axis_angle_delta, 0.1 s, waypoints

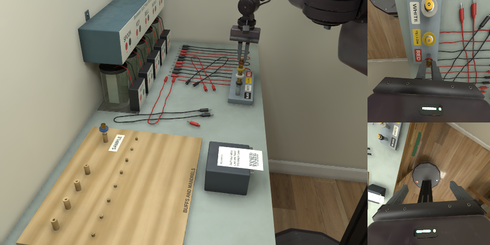R 299 -69 322, 0 0 -100, 0 -100 0, 110. L 627 65 94, 1 0 -100, 60 80 0, 13. Base. Camera -436 731 635, 76 -30 -58, -36 -93 1

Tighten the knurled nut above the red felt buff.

right position: 0.1 0.0 0.0
left position: -0.2 0.1 -0.6; rotation: 0.00 0.03 -1.00 16.1; gripper: 0.0
base: -0.1 0.1 0.0
